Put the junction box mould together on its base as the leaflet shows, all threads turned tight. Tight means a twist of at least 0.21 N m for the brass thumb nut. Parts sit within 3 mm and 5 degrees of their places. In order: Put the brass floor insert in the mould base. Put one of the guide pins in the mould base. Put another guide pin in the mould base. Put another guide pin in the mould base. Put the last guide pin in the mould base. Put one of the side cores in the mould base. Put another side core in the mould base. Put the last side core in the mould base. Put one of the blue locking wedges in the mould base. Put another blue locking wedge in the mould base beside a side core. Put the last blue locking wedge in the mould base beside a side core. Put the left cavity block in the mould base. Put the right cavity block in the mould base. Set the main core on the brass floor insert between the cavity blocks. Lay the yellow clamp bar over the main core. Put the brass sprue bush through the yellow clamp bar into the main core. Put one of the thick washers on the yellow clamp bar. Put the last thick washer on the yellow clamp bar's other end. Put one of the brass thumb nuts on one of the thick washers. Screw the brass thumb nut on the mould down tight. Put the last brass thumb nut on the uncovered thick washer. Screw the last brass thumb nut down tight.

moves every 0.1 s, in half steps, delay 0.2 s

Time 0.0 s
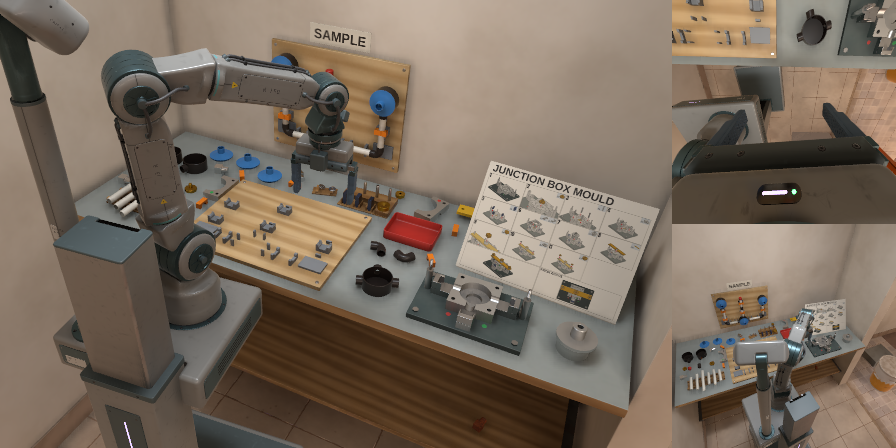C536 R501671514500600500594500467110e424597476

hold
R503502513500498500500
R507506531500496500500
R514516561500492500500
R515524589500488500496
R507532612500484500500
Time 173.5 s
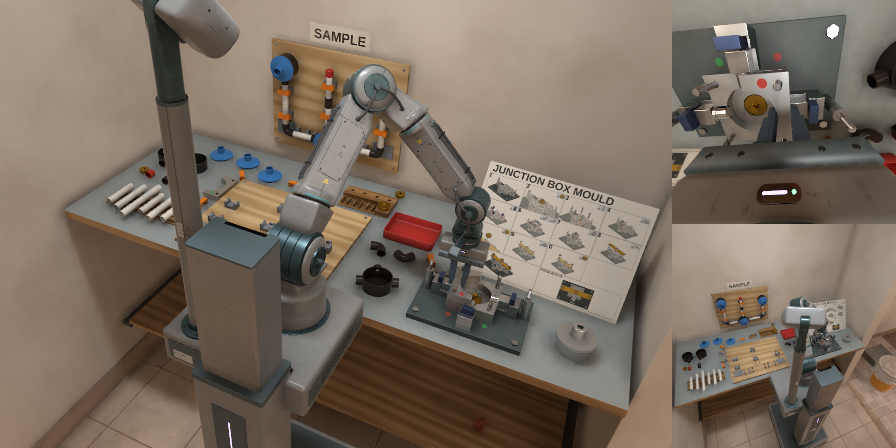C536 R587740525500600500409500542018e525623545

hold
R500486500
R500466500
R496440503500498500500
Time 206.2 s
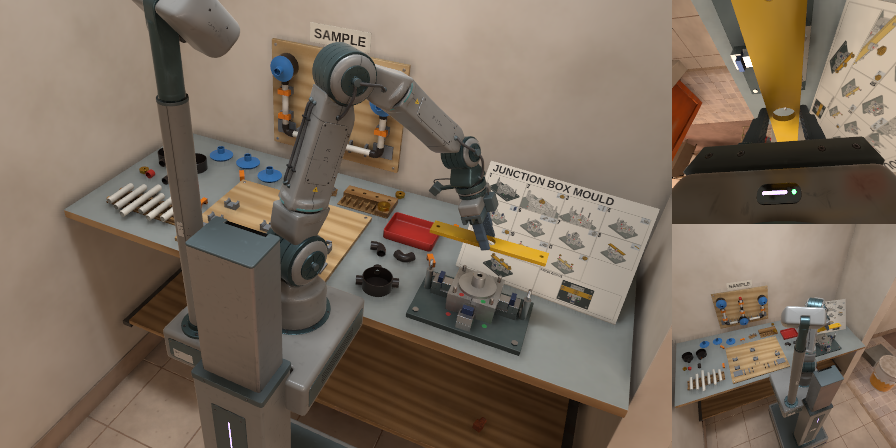C536 R599709520539590482543500590044e512601508

R498568504e533528549
R497548501
R498520499
R498504499
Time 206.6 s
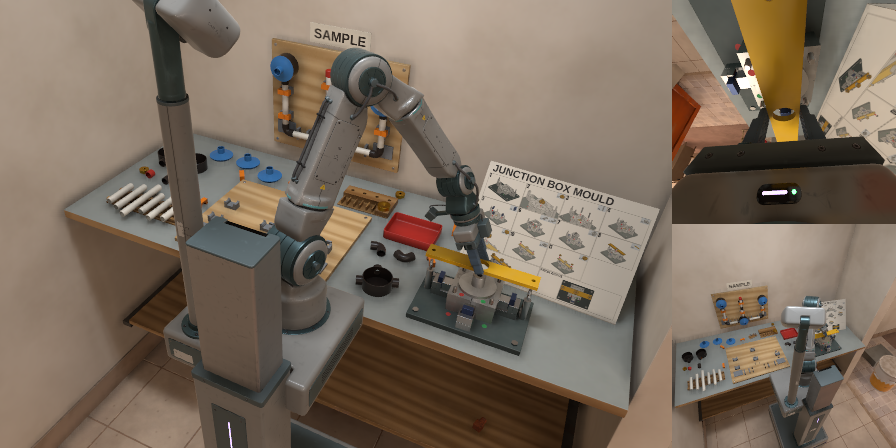C536 R599724520539590482543500590044e519606518

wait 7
R498496499
hold
R496498498
R497500501
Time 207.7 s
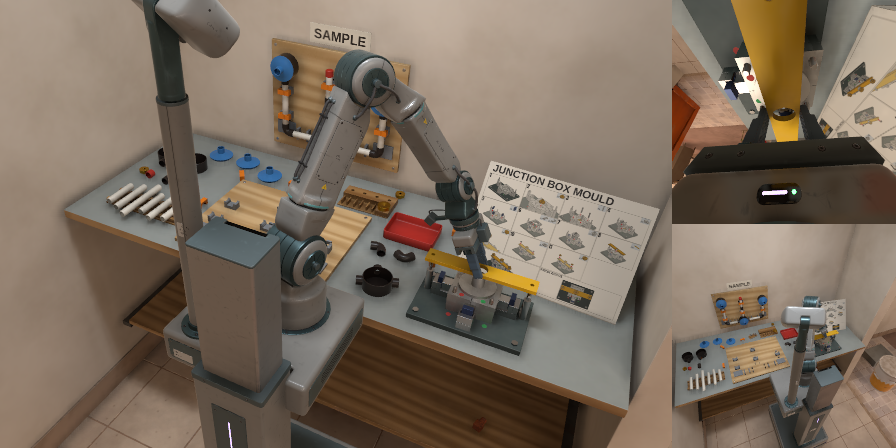C536 R599726520539590482543500590044e520606519

R497504501
R500506500
R498506499
R498506499
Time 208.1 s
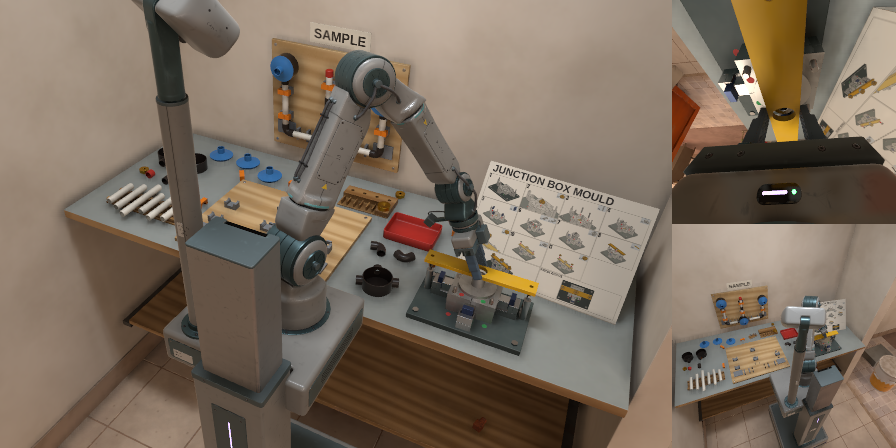C536 R599727520539590482543500590044e520607520

R498508499
R498508499
R497506501
R497506501
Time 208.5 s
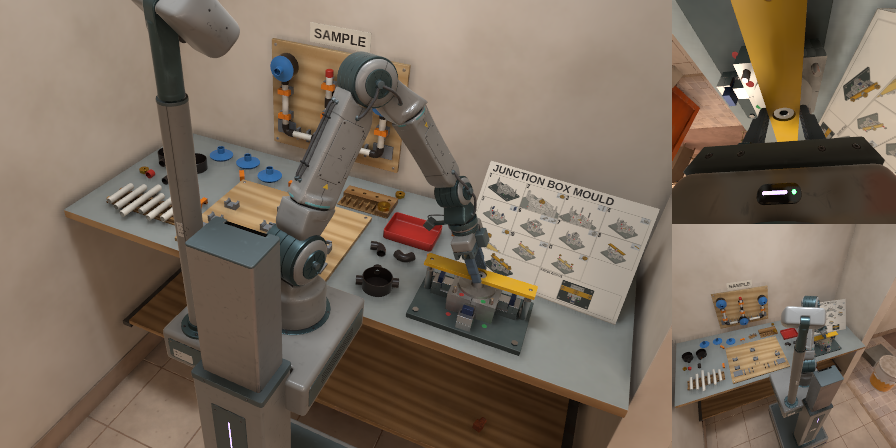C536 R599729520539590482543500590044e521608521

R499506502
R500508500
R500508500
R498508499
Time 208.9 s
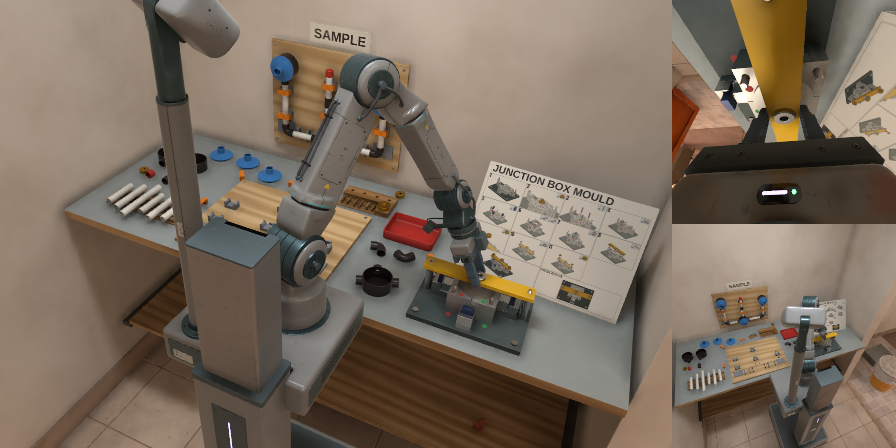C536 R599732520539590482543500590044e523609523

R497506501
R497506501
R500504500
R500502500
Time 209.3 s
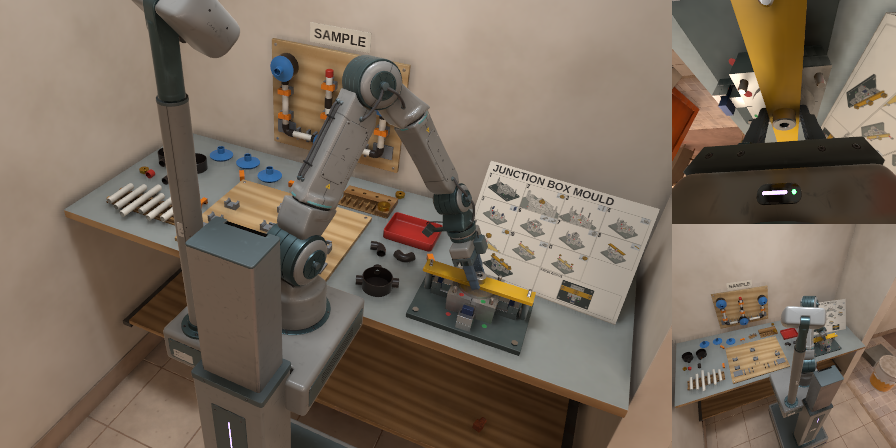C536 R599735520539590482543500590044e524611526

R500500500498498499500
hold
R500496500500500500500
hold
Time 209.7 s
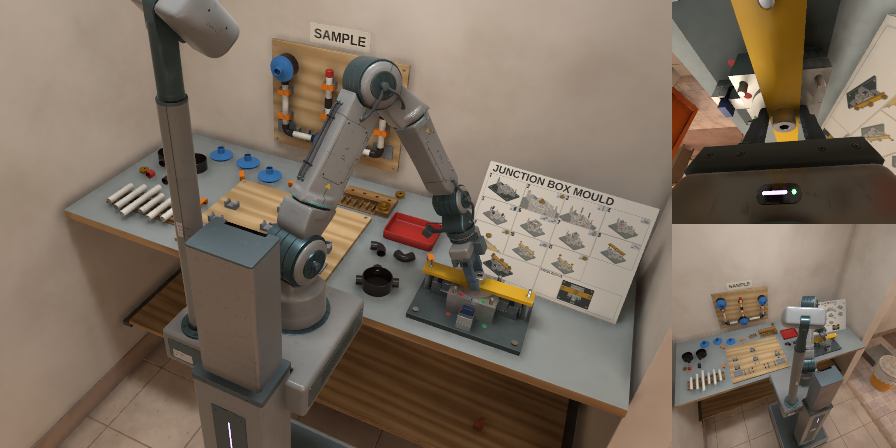C536 R599735520540590482542499591044e524611526

hold
hold
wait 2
R500500500498500499510
R500500500498500499507
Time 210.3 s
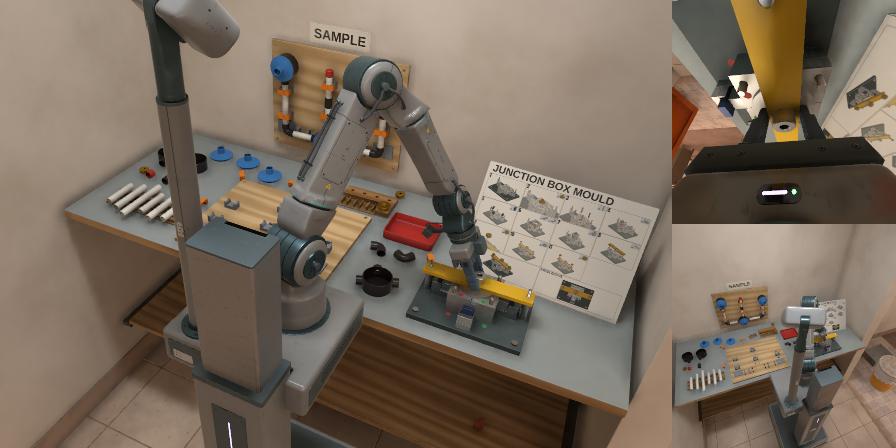C536 R599735520539590482543499590044e524611526

hold
hold
R499494497
R498478499
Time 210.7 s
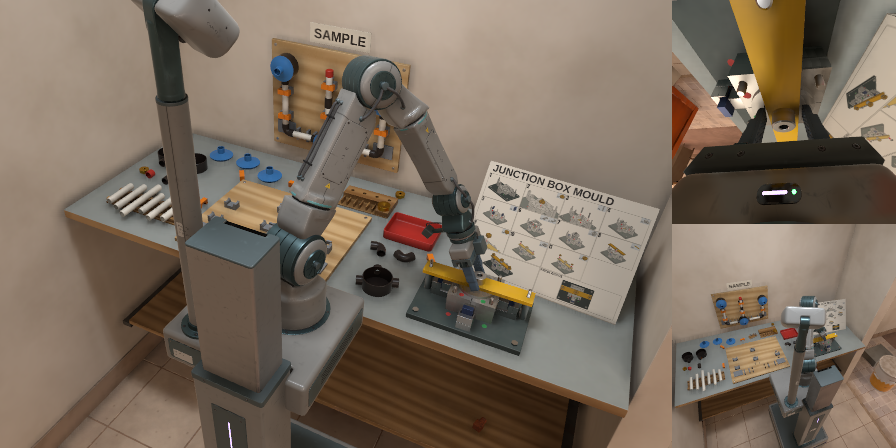C536 R599735520540590482543500590051e524611526

R498456504502502501500
R494434512501506503500
R483432534503516504500
R463456567503530506500
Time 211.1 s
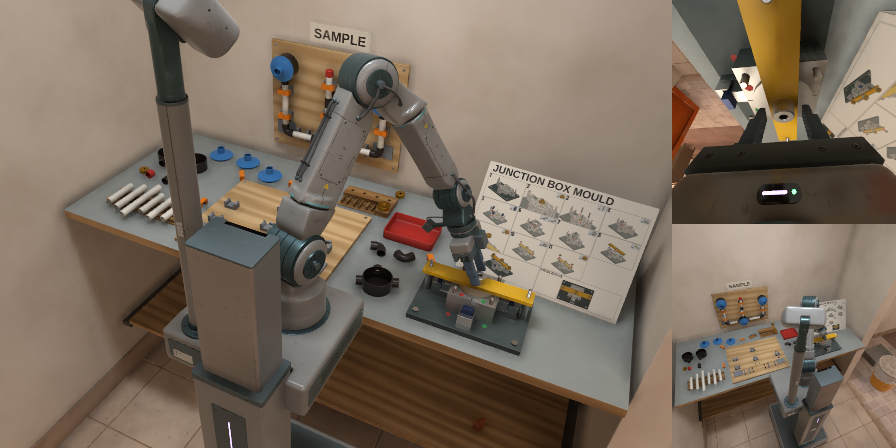C536 R598727521539590481544500590051e520607520

R449484595506542510500
R441502609507548513500
R439508610510550512500
R438510612511552510500
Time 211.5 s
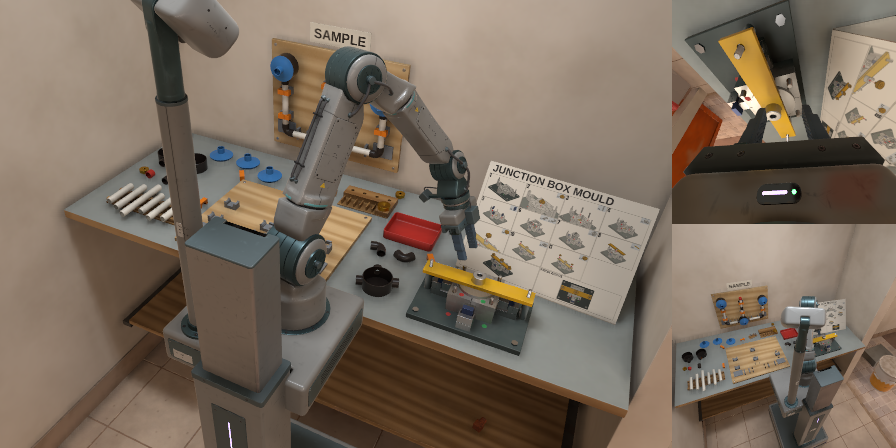C536 R590721537528593476566500576051e516607524

R439510613512552508500
R441508614512550508500
R439508613514550507500
R439510613514550507500
